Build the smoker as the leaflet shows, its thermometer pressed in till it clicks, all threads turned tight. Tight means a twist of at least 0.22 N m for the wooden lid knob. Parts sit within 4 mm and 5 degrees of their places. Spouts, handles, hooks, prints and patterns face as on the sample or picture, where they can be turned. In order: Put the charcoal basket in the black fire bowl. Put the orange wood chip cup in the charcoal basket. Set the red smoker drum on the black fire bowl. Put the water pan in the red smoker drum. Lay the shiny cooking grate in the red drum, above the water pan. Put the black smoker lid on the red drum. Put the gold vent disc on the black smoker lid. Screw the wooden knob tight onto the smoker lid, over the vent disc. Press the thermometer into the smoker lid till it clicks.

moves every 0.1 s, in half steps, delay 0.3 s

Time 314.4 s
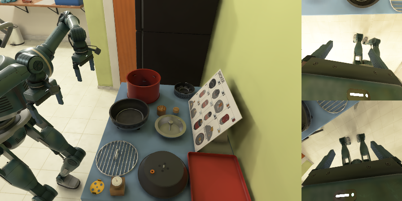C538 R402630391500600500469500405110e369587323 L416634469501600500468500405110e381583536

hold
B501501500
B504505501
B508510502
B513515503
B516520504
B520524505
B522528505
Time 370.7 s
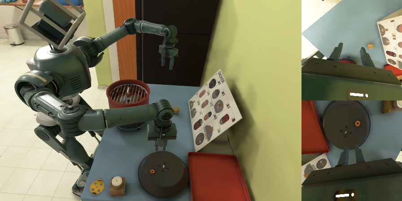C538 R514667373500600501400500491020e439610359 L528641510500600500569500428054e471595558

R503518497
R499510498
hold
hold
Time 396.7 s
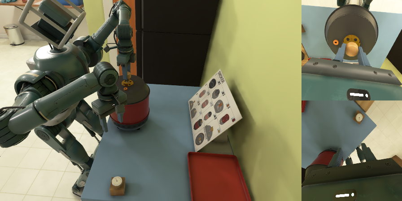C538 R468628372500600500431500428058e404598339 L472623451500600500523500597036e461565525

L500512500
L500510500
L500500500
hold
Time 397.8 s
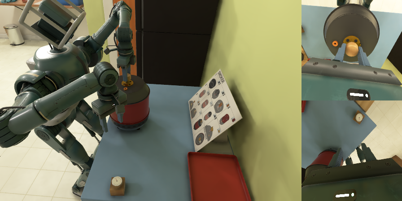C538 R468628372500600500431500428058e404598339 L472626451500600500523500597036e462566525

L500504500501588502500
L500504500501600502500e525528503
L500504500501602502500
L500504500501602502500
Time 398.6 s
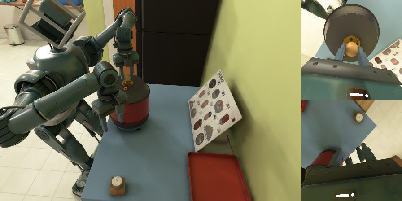C538 R467628372500600500431500428058e404598339 L473626451500600501592499540036e470574526

L499502498502602504500
L499502498502602504500e516528496
L499502498500602504500
L499502498502602504500
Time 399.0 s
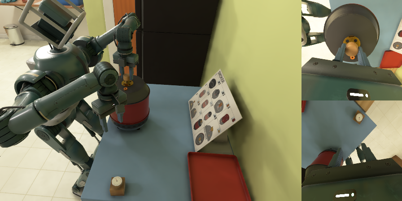C538 R468628372500600500431500428058e404598339 L473626451501600500590499457036e474581525

L500502500502602504500
L500502500502602504500e505508496
L500502500503602501500e499496498
L500502500503600501500e503504497
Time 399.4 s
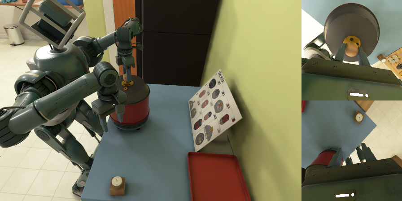C538 R468628372500600500431500428058e404598339 L473626451501600500544499410036e477587524

L500502500503602501500e501500497
L500502500501602502500
L500502500501594502500e507514495
L500502500500558500500
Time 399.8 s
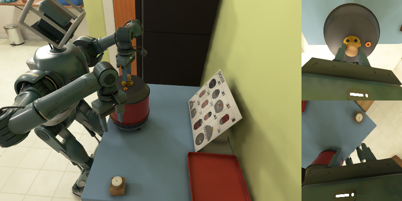C538 R467628372500600500431500428058e404598339 L473626451500600500460500408036e479589524

L500502500500520500500
hold
hold
L500502500500500500514
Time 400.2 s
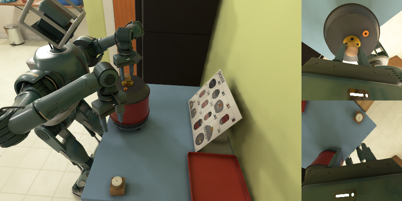C538 R467628372500600500431500428058e404597339 L473626451500600500414500450036e479590523

L500500500
hold
L500498500500498500500
L500500500500474500500
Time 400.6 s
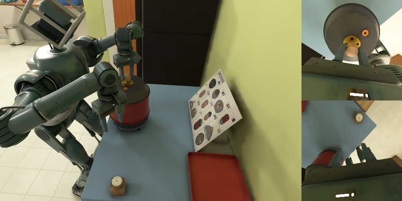C538 R468628372500600500431500428058e404597339 L473626451500600500413500451041e479590523

L500500500500432500500
L500500500500404500500
L500500500502396499500e485470506
L500500500501394497500
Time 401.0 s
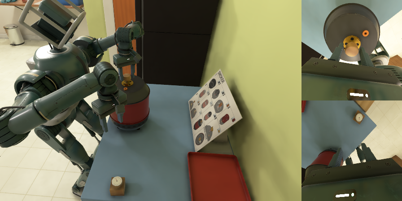C538 R468628372500600500431500428058e404597339 L473626451500600500417500445050e479590523

L500498500501394497500
L501500502500394500500e483472507
L500500500499396498500
L500500500499396498500
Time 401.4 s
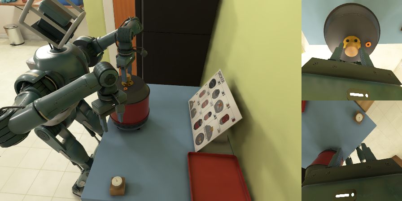C538 R468628372500600500431500428058e404597339 L473626451500600501478501402050e476584524

L498500501500394500500e480472504
L500500500500394500500
L500498500499394498500
L500500500501394497500e474468500
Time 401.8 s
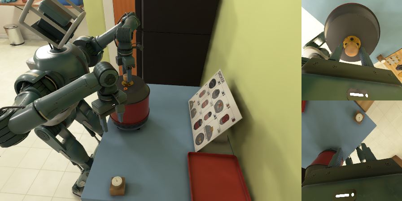C538 R468628372500600500431500428058e404597339 L473626451500600501554500416050e473578525

L500500500502396499500
L500500500500396500500e471468497
L500500500499394498500
L500498500501394497500
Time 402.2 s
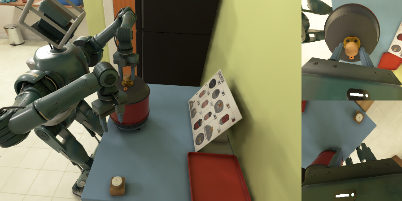C538 R468628372500600500431500428058e404598339 L473626451500600501598500481050e468572526

L500500500500394500500
L500500500500394500500e464468491
L500500500501394497500
L500498500501394497500
